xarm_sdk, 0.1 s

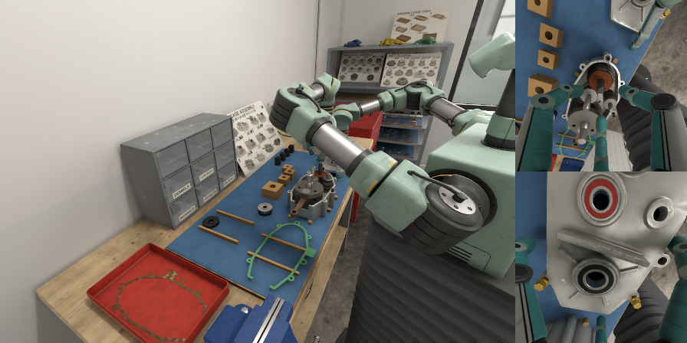R 544 -215 36, 1 -2 -100, -99 -14 0, 142, tips 0 -99 136, 86 49 135, -85 49 136. L 490 -26 179, -1 -1 -100, -29 -96 1, 59, tips 0 38 146, 32 -19 147, -33 -19 146. Base. Camera -47 655 567, 72 -51 -47, -60 -80 -6
right.set_servo_cartesian([543.7, -214.9, 36.3, -179.8, -1.0, -82.0])
right.set_gripper_position(850)
right.move_thumb(0.0, -98.9, 135.5)
right.move_index(86.0, 49.3, 135.2)
right.move_middle(-85.3, 49.4, 135.6)
left.set_servo_cartesian([489.6, -25.8, 179.4, 179.6, 0.3, -16.7])
left.set_gripper_position(355)
left.move_thumb(0.0, 37.7, 146.5)
left.move_index(32.5, -18.9, 147.0)
left.move_middle(-32.8, -18.7, 146.2)
base.move(0.0, 0.0, 0.0)

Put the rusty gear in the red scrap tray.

right.set_servo_cartesian([543.7, -214.8, 36.3, -179.8, -1.0, -82.0])
right.move_index(85.7, 49.1, 135.4)
right.move_middle(-85.1, 49.2, 135.8)
left.set_servo_cartesian([489.9, -25.0, 174.2, 179.6, 0.3, -16.7])
left.set_gripper_position(354)
left.move_thumb(0.0, 37.3, 146.6)
left.move_index(32.3, -18.8, 146.6)
left.move_middle(-32.7, -18.8, 146.3)
base.move(0.0, -0.1, 0.0)
